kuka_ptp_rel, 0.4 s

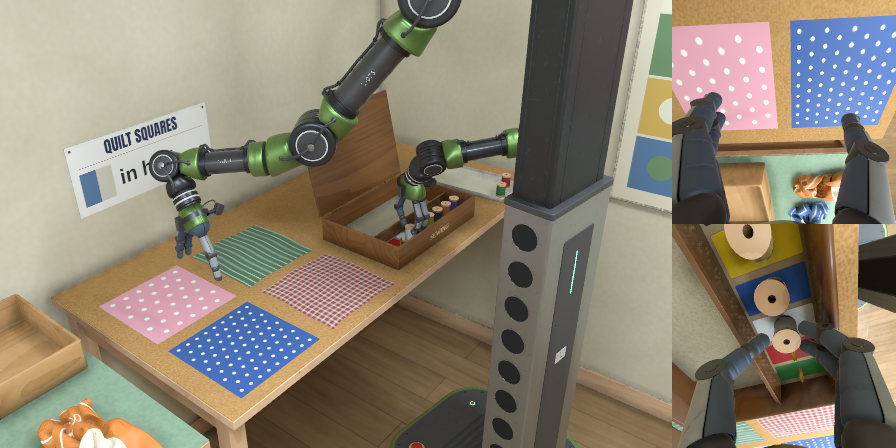R joints -46 -15 95 -34 -57 -115, 337 -24 67, -2 3 -100, -100 9 2, 32, tips 0 -25 146, 12 24 147, -12 25 147. L joints 41 32 52 -27 -114 -45, 442 594 167, 0 0 -100, -100 0 0, 126, tips 0 75 145, 12 -74 147, -12 -74 147. Torso joints 839. Base. Camera -760 1213 965, 66 -58 -48, -67 -74 -4

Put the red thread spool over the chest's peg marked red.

R: PTP_REL {A1 -0.08, A2 -1.19, A3 7.36, A4 1.43, A5 -6.10, A6 -2.46}
R: GRIP(32.4)
